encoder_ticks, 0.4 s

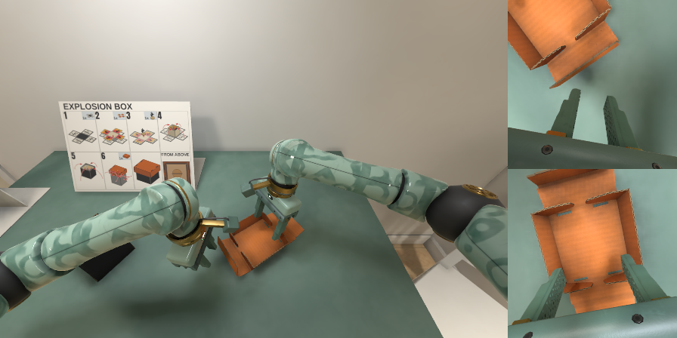R joints 79 23 -79 92 114 -103 -25, 475 -38 865, -12 21 -97, 83 56 1, 70. L joints 58 34 -62 126 103 -125 17, 393 104 866, 9 -14 -99, -97 23 -12, 30. Torso joints 283. Base. Camera 173 -1 1326, 75 -1 -66, -1 -100 0
2945,2305,1151,3093,3347,879,1760,70,2703,2440,1341,3477,3216,624,2242,30,283,0,0,2048

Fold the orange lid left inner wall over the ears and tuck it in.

2956,2311,1137,3084,3333,860,1760,70,2600,2463,1444,3513,3112,698,1752,30,283,0,0,2048
